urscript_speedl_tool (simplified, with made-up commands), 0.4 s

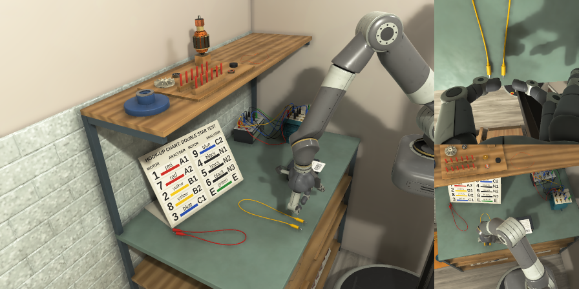R 264 838 974, 4 100 4, 62 -5 78, 20, tips 0 -23 158, 30 125 157, 0 20 160, -30 122 159. Base. Camera 910, -3 49 87, 100 6 0

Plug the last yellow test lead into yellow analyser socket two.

speedl(in_tool([-0.009, -0.019, 0.039, 0.00, 0.00, 0.00]), a=5)
rq_move(222)
set_thumb([0.000, 0.000, 0.000])
set_index([0.000, 0.000, 0.000])
set_middle([0.000, 0.000, 0.000])
set_ring([0.000, 0.000, 0.000])
set_base([0.000, 0.000, 0.000])
